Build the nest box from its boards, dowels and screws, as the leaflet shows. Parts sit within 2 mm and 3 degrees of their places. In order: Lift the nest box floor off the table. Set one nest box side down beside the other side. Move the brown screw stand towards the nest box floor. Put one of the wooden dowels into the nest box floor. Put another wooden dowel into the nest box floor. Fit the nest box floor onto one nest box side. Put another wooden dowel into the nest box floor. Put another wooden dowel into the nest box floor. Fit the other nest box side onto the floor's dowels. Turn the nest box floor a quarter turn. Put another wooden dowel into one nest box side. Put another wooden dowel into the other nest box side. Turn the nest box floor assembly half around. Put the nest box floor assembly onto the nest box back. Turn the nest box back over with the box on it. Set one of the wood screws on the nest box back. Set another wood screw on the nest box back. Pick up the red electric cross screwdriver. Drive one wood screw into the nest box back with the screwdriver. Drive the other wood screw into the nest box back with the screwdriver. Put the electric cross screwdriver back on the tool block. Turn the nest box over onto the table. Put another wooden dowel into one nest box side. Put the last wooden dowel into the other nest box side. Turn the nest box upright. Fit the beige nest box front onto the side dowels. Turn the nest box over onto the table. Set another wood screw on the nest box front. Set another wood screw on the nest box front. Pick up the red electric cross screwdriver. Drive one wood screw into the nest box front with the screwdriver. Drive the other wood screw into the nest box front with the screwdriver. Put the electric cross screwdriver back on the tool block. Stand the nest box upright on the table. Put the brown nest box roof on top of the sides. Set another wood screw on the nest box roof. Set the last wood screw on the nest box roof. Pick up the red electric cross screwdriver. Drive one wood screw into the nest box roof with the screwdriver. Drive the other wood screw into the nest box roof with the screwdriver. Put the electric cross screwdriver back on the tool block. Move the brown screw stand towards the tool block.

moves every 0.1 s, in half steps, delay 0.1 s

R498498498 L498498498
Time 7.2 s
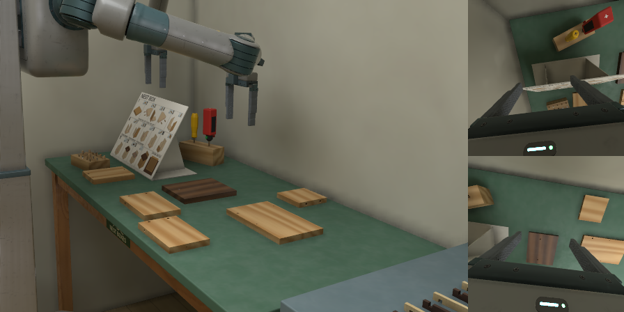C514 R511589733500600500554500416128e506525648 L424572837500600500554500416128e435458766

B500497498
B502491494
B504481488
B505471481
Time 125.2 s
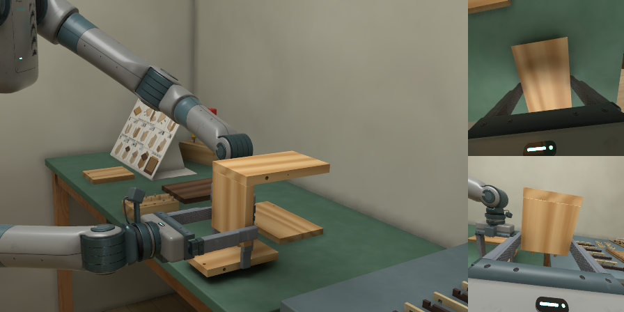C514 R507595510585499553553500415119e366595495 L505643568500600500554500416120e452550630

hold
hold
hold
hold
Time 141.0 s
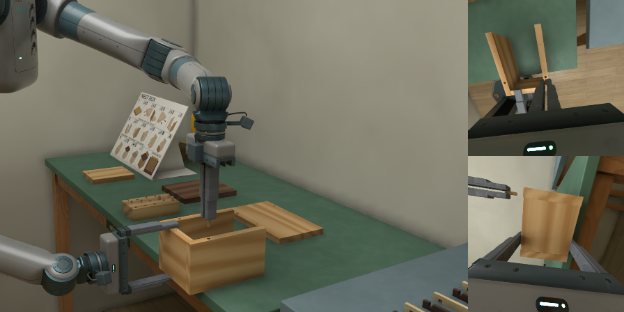C514 R473632558585501553499600500119e338596522 L492605540500600500554500416006e458528618

hold
hold
hold
L496516501
L498532500
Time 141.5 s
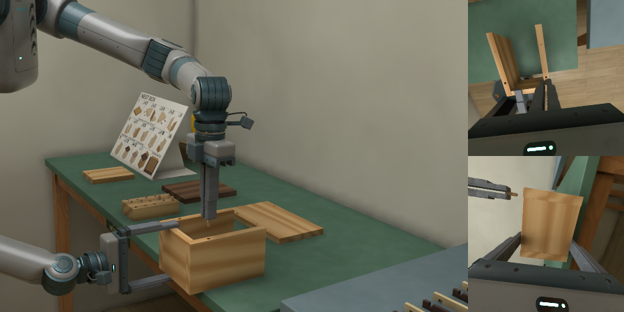C514 R473632558585501553499600500119e338596522 L492605540500600500554500416006e459528618

L498542500
L498538502
L497534503
L497528503
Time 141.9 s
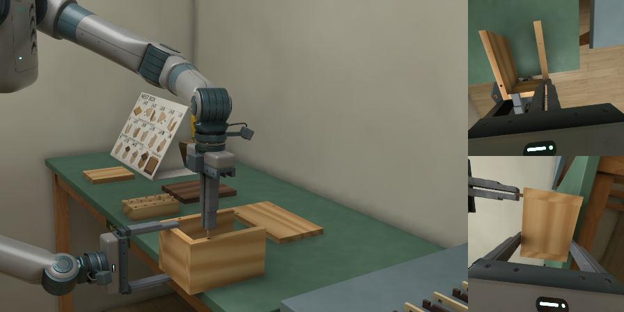C514 R473632558585501553499600500119e338596522 L492612540500600500554500416006e457531617

L497518503
hold
R498494502500500498500
hold
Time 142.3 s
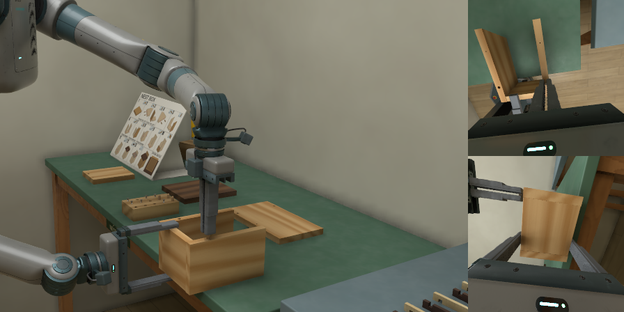C514 R473632558585500552499600501119e338596522 L492614540500600500554500416006e456533616

L498506502
hold
L498506502500500500511
hold
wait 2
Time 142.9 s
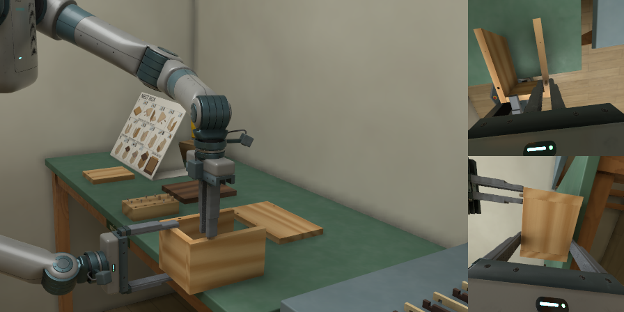C514 R473632558585501553499600500119e338596522 L492615540500600500554500416017e456533616

L496494501
L497478503
L498460502
L498458502
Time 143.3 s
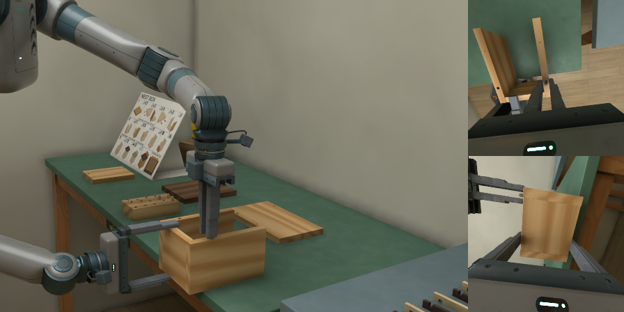C514 R473632558585501553499600500119e338596522 L492614540500600500554500416017e456532616

L498470502
hold
L498494502
hold
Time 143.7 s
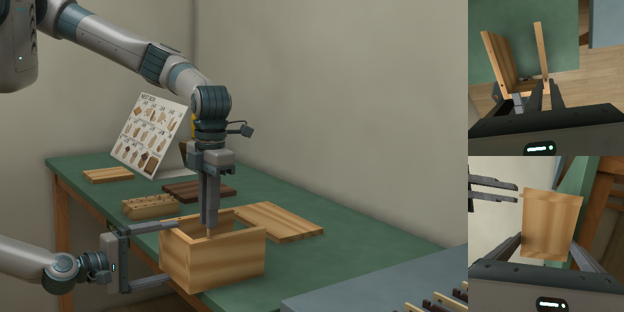C514 R473632558585501553499600500119e338596522 L492610540500600500554500416017e457531617

L498498502500500500483
hold
hold
hold
